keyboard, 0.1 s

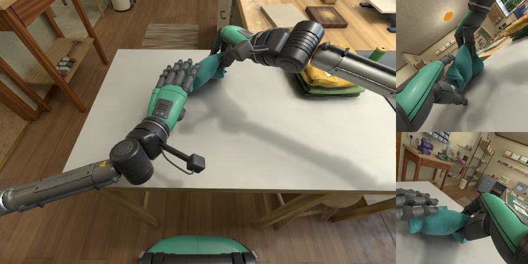R 41 297 424, -42 87 27, -35 -43 83, 4, tips 14 33 125, 21 51 126, 7 53 127, -13 48 122, -28 84 110. L -28 349 325, 22 72 66, -21 70 -69, 96, tips 6 -26 126, 25 -138 103, 4 -147 109, -17 -140 103, -36 -121 88. Base. Head 0 46. Camera 1239, 0 83 56, 100 0 0

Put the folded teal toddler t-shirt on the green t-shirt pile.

R> x4 L> d2 w5 q1
